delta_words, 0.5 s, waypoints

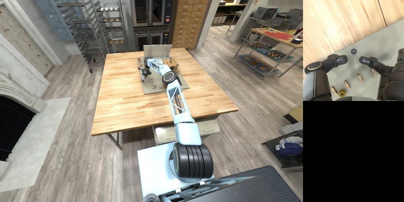R -93 827 1039, -23 97 12, 32 -4 95, 31, tips 0 -28 158, 30 124 157, 0 26 160, -30 122 159. Base. Camera 1790, 0 77 64, 100 0 0

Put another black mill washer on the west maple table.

R left 6 down 49 away 8 tipaway 0 close 1t500500500i500500501m500500500r500503497 B500500500
